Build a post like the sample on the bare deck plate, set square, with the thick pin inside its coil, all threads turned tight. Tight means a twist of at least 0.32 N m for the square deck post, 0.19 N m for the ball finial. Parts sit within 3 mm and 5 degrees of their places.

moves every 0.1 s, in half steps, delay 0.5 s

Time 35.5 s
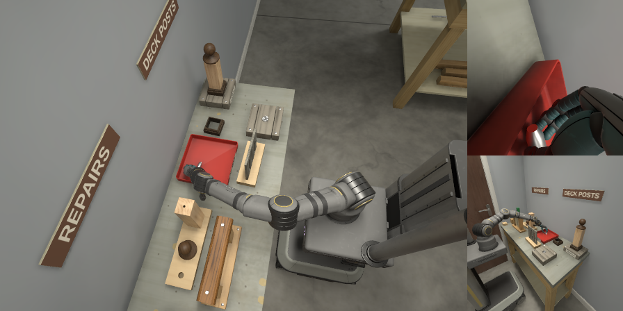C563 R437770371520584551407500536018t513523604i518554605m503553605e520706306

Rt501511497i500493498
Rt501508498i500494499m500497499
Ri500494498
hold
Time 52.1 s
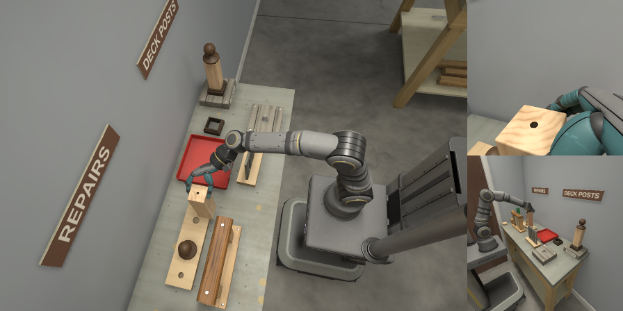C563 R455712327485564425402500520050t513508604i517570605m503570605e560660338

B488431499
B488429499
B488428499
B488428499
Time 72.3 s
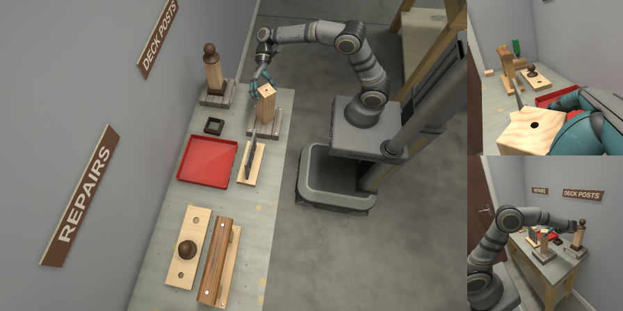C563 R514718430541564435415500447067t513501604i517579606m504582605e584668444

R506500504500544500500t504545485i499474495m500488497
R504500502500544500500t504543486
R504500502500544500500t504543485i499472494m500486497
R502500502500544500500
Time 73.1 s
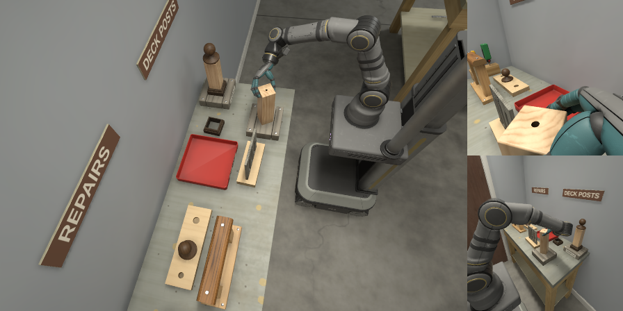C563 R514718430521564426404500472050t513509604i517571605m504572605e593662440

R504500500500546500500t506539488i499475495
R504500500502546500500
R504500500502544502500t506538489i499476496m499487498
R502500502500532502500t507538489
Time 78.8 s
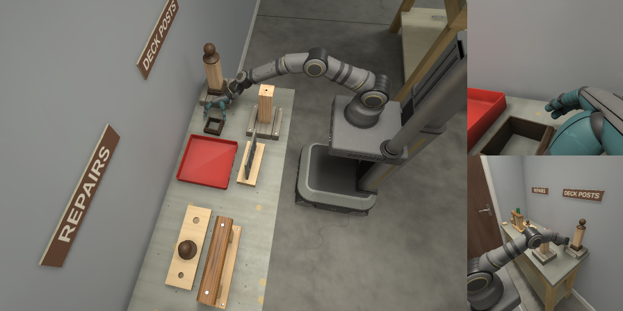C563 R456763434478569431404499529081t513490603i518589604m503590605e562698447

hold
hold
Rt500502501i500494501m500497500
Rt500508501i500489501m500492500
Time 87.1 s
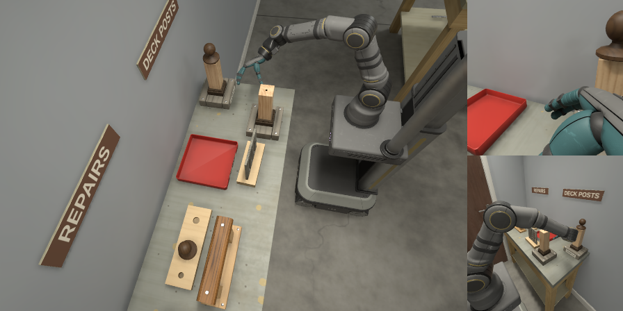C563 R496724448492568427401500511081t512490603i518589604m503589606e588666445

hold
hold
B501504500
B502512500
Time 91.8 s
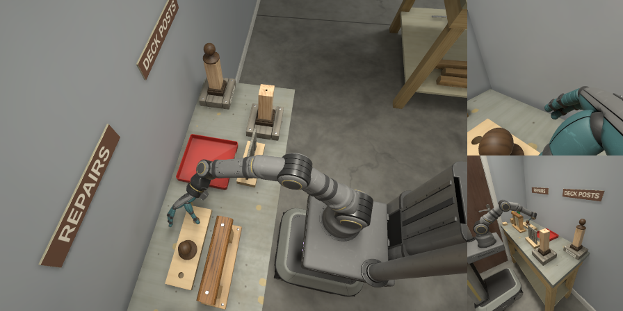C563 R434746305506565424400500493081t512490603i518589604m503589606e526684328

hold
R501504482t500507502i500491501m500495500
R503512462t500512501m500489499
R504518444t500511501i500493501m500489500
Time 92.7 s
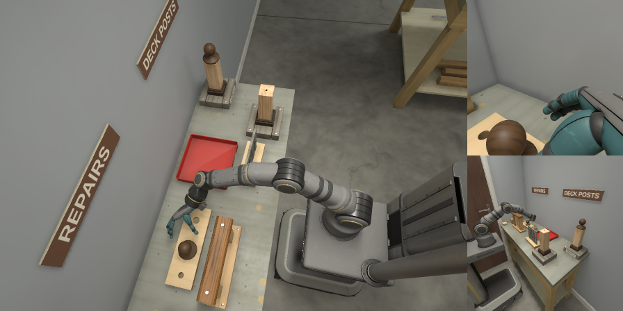C563 R433751298507565424400500490075t512495604i518582605m503584605e524686327

Rt500505501i500497501m500498500
Rt500503500i499500500m500499500
Ri500501500m500501500
Rm500501500
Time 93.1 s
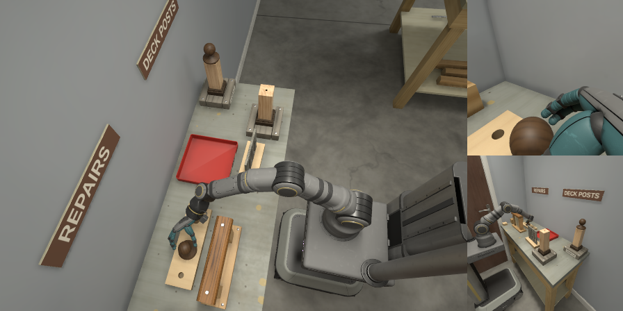C563 R434755289507565424400500490065t512500605i518577605m503578605e524686325

hold
Rt500505500i500495500m500494500
Rt500511500i500489500m500488500
Rt500513500i500489500m500488500
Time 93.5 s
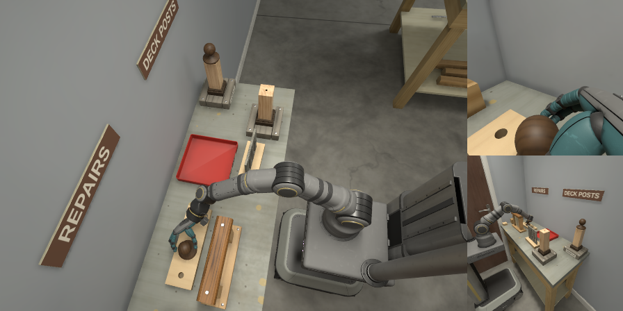C563 R435756288507565424400500490062t513503604i518577605m503577605e523686324

Rt500512500i500489500m500488500
Rt501500500i500500499m500501500
Rt501507499i500497499m500500499
R500490502t501515498i499492499m500498499
R500474502t501518497i499490499m500496499
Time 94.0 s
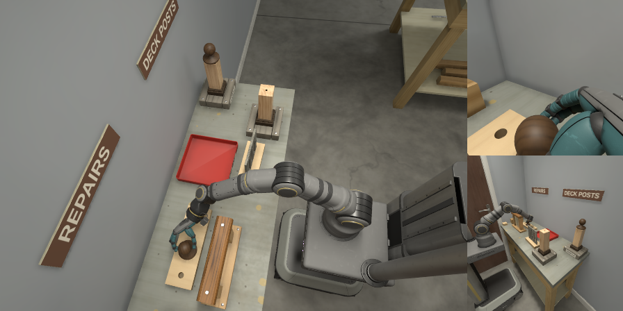C563 R435756288507565424400500490047t513509604i518569606m503569605e523686324

R498450506500506500500t501519496i499486498m500492498
R499428512500516500500i500485498m501491498
R499406522500526500500
R500386532500536500500
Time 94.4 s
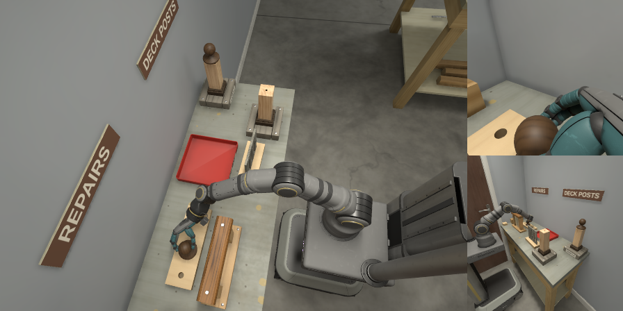C563 R434755288507565424400500490042t513513604i518567605m503567605e524686324

R503372546500544500500
R506366558500550500500
R511366569500554500500
R515370579500554500500
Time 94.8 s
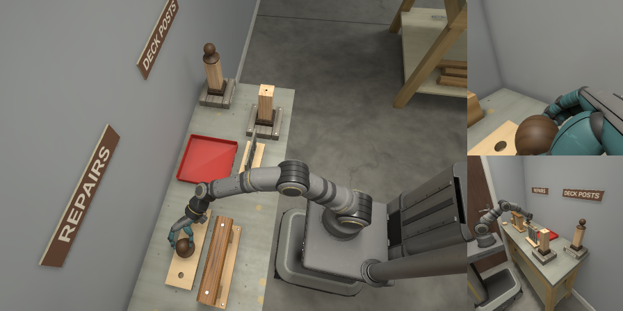C563 R434747289503565424400500496040t513513604i518566605m503565605e526682324

R522376589500556500500
R528386596500556500500
R533398600500556500500
R537412602498552500500
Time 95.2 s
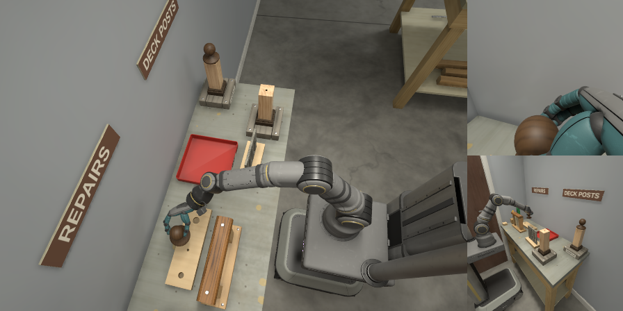C563 R434725298482565426403500523040t512513604i518566605m504565605e538669320

R543424605498550500500
R549436607500550500500
R555444609500550498500
R562450612500552498500t502520496i499488498m500494499
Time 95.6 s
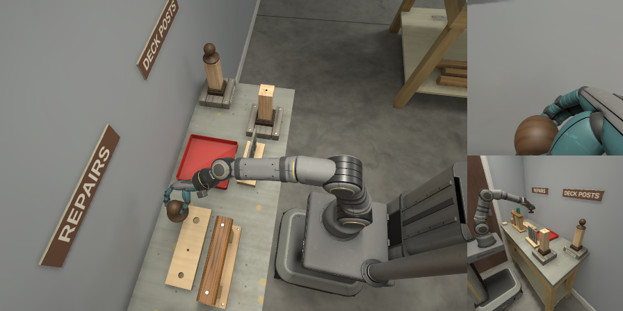C563 R438701316456565438418499558040t512513604i518566605m504565605e556659315

R570458620500552500500
R578466623500552500500
R584474623500552500500
R588484622500552498500
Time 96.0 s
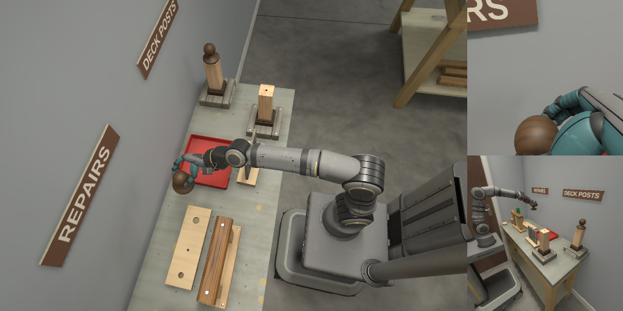C563 R444690332441565452437500577040t512513604i518566605m504565605e564657314

R592492620500550498500
R596498616500548498500
R600502614500546498500
R604508609500546498500
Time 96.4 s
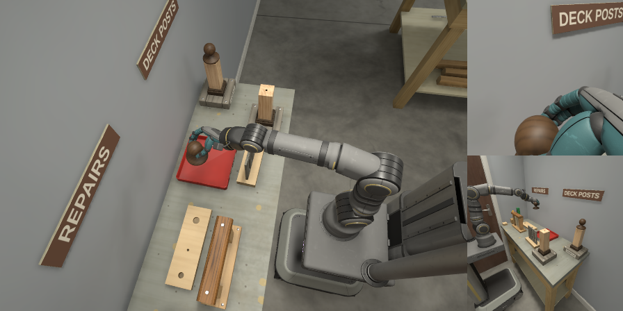C563 R457683354429564472464500593040t512513604i518566605m503565605e573655314

R607514607500546498500
R609520603500544500500
R611522599500544500500
R613526595500542500500
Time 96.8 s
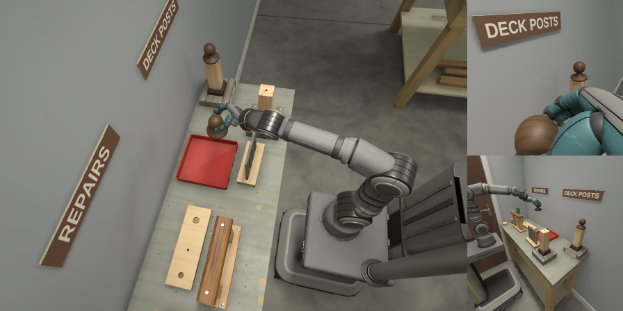C563 R475681378424564497496500600040t512513604i518566605m503565605e581655313

R612528591500542498500
R612532585500540498500
R603532575500536498500
R588530562500532500500
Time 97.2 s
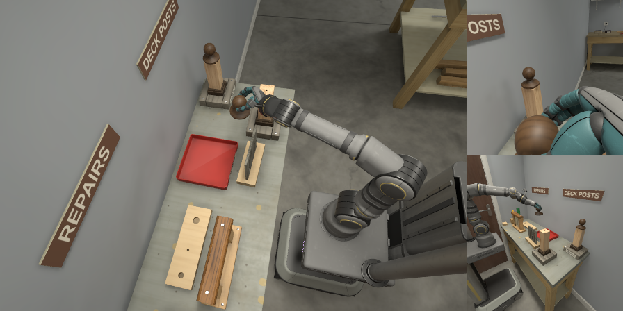C563 R492683395425565515520500598040t512513604i518566605m503565605e584655312

R569526549500526500500
R549520537500522500500
R530514524500516500500
R515506513
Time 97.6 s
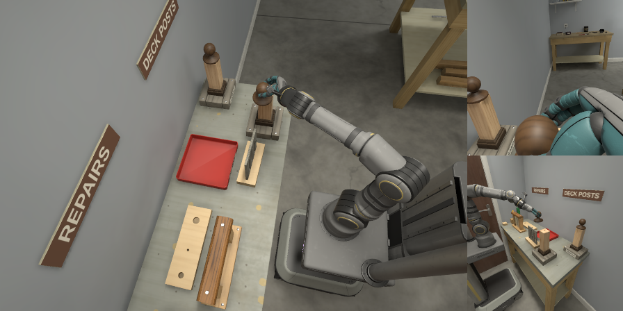C563 R515689413432565535546500589040t512513604i518566605m503565605e584655310

hold
hold
R498500500
hold
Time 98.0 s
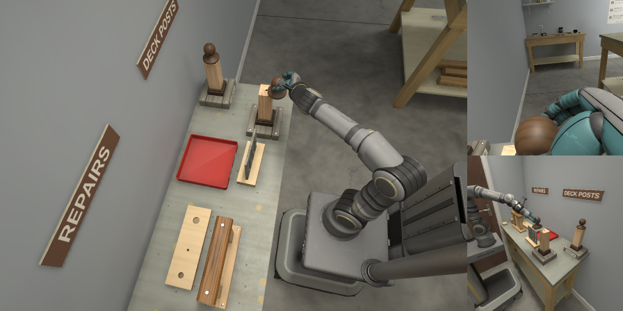C563 R526693420438565544558501581040t512513604i518566605m503565605e582655311

R488500507500500498500
R473500518
R456502529500500496500
R446504536498500496500
R448504534498500496500
R458502529498500496500
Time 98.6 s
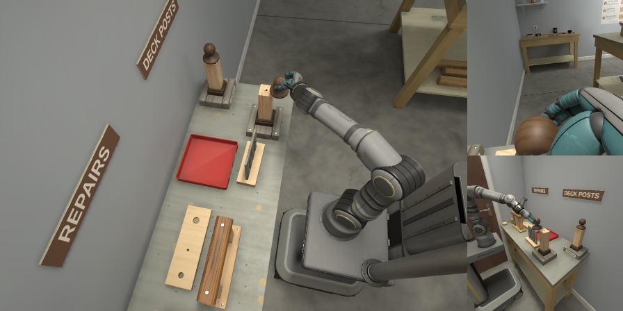C563 R526694421438565545559501581040t512513604i518566605m503565605e582655312

R471502518
R485504509
R494506502
R500508502
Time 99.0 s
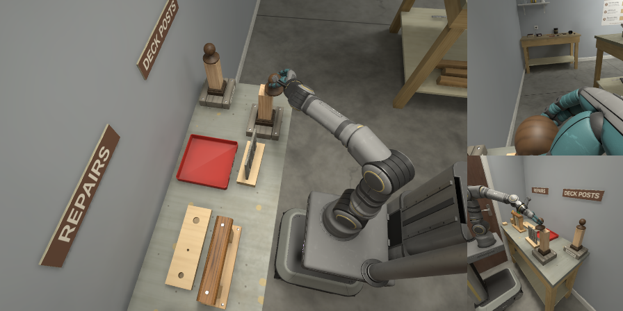C563 R520694425440566545559500581040t512513604i518566605m503565605e576655316

R500508500
R500508500
R498506500
hold
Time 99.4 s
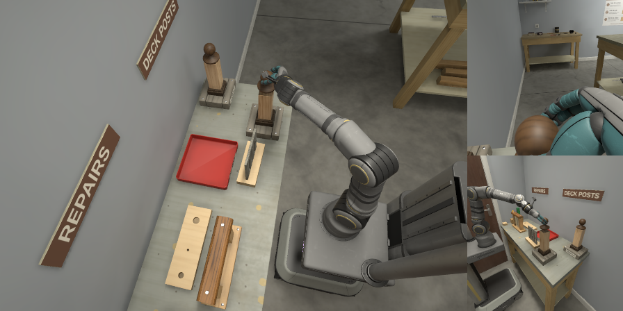C563 R514695429441568544559500581040t512513604i518566605m503565605e570656321

hold
R500500500t503520496
hold
hold
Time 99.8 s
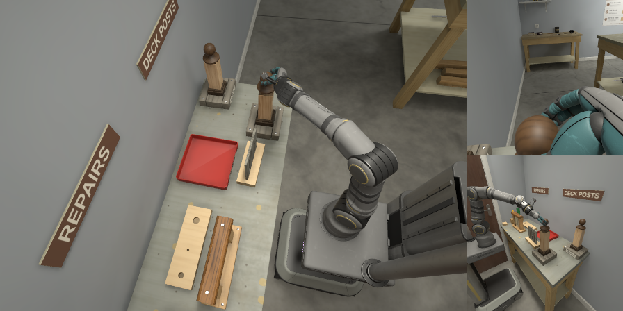C563 R515696429441567544559500581040t512513604i518566605m503565605e570656321

hold
R502500500
R502502500
R502504500500502500500
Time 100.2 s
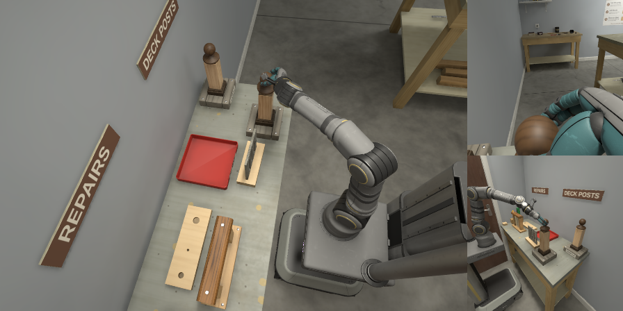C563 R514697429441567544559500581040t513513604i518566605m503565605e570656321

R498504500500514500500
R496504498500530500500
R494500498500542500500
R494500496500546500500
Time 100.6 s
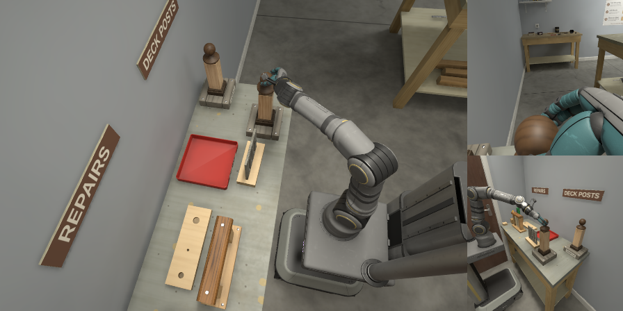C563 R515697429441567544559500581040t513513604i518566605m503565605e570656321

R494500498500546500500
R494500498500546500500
R494500498500546498500t500519496e443518516
R494500498500546498500
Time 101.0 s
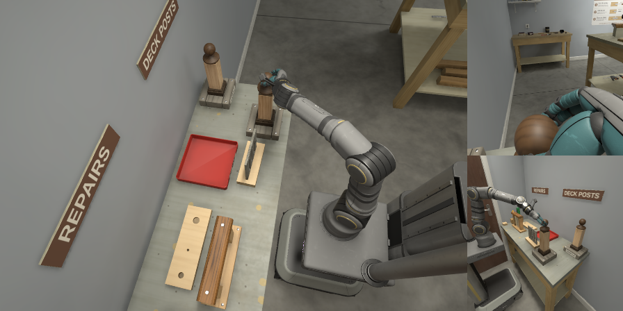C563 R515698429447567552570500571040t514513604i518566605m503565605e568657322

R494500498502546498500
R494500498502542500500
R496496500500530500500
R496494500
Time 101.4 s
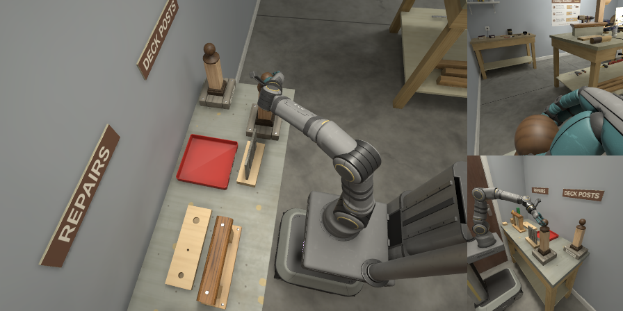C563 R515698429464568564587500549040t514513604i518566605m503565605e560659325

R498494500
hold
Ri499486498m501492498
hold
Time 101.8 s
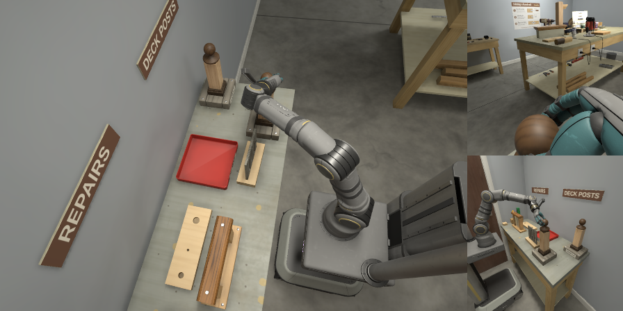C563 R514697429480567571596500527040t514513604i518566605m503565605e552662327

hold
R500498500t501510499i500493499m501496499
R500500500498498498500t501500500i501500500m500499500
R502500506491492491500t500499500i500501500m500501500
R503498510483486483500t500499500i500501500m500502500
R505498516478480475500t500498500i500502500m500502500
R509496517478478473500t500498500i500503500m500503500
R510494523480476471500t500492500i500508500m500508500
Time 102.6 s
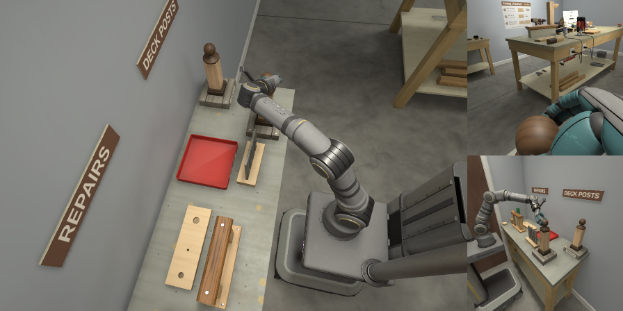C563 R514697429482568571597500524041t512513604i518567606m503566606e549664329

R508492530482476469500t500487500i500513500m501512500
R507490540484474467500t501483498i500513500m501516499
R507490548486474465500t501482496i500510499m501515499
R513490551490472465500t501491498i500507498
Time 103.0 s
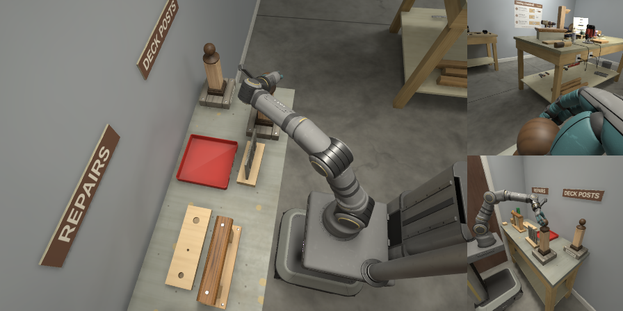C563 R515697430484576563594493533047t512509604i518569606m503568606e549664330

R525490550492474466500t500499500i500505499
R546494533494482476500t499504502
R563496512t497506502
R565500480t493507502
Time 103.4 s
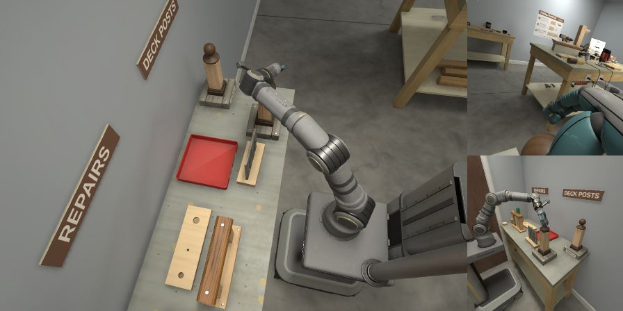C563 R517696435491585552586480548078t513492603i518583606m503583606e548666334

R551500451t490505501
R516500435t490500499
R483500433t492497498
R453502451500498500500t495493497
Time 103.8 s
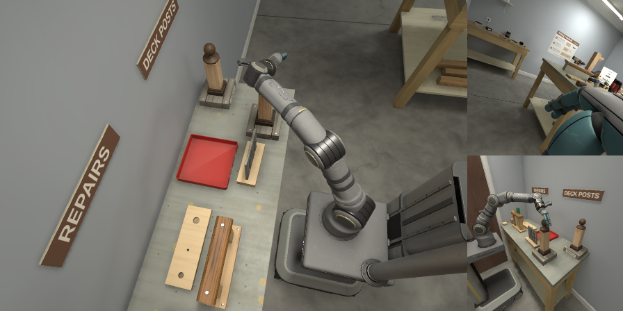C563 R521695443500588547574469560081t520485602i518589604m504590605e548669338

R436502476t499491497
R435504510t502491498
R444504538t506492499
R474504560t509496500
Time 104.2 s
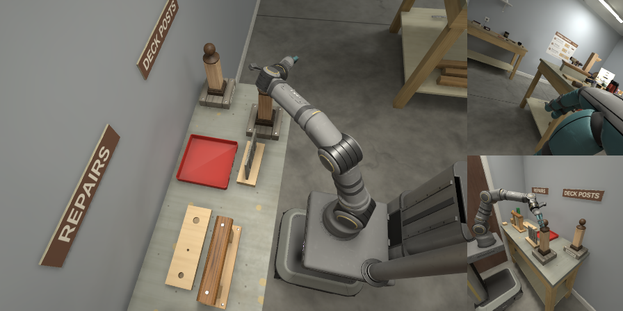C563 R529695436500588547573468560079t511498605i518589604m504590605e555663332

R506504566t509501501
R540502553t508506503
R562502532t504510504
R570502497t498512505
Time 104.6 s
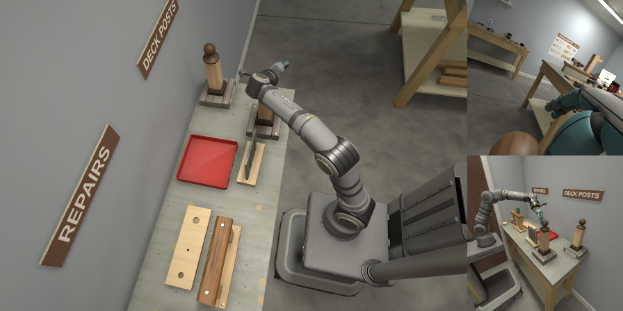C563 R520695432500588547572468561081t503487601i518589604m504590605e552663330

R562500464t493510503
R530500438t489503501
R497502430t489497499
R462504442t490493498
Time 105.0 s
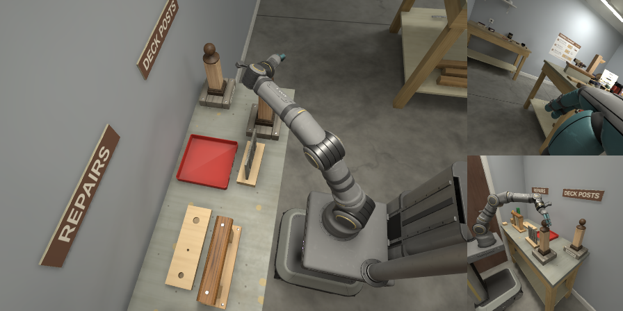C563 R520695442500589546573468561081t520481600i518589604m504590605e547669338

R439504464t494490497
R432502497t498489497
R438502526t504490497
R461504553t507494499
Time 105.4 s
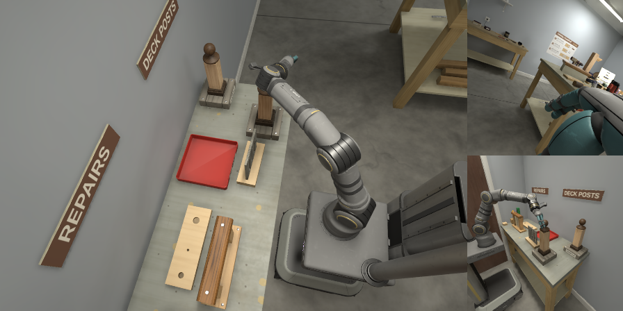C563 R530695435500588547573468560078t514499605i518589604m504590605e555662330

R490504565t509500501
R526504558t508504502
R553502543t504508503e519498517
R567500510t503509503e539476489
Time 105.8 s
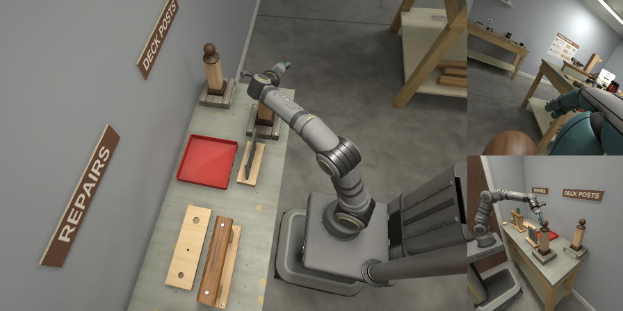C563 R521695431500588547572468561081t503489602i518589604m504590605e553663330

R567500480t497508503
R545500447t493506502
R513500431
R476502435t491497499
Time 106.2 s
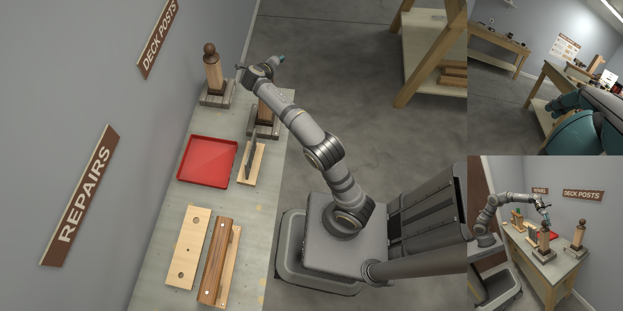C563 R519696441500589546572468561081t516483600i518589604m504590605e547669337

R449504451t491493498
R433504482t494490497
R431504513t500488497
R449504544t507489498
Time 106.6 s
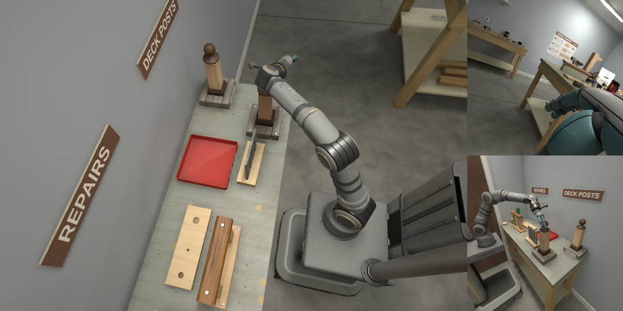C563 R530696438500588547573468560079t520498605i518589604m504590605e554664334

R474506562t512495500
R512504565t513501501
R544502553t508506502
R564500524t503508503
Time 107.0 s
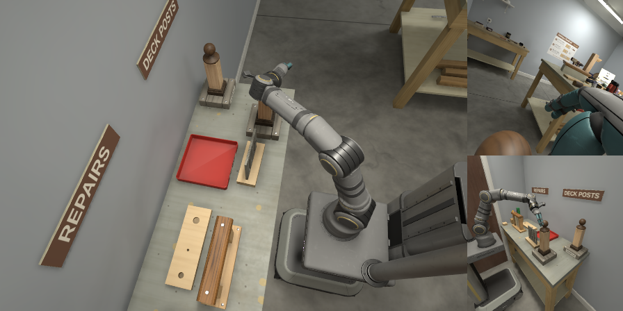C563 R521696431500588547572468561081t500493602i518589604m504590605e553663331

R570500493t497509503
R557500460t493509503
R530500436t490504501
R489502433t490500500
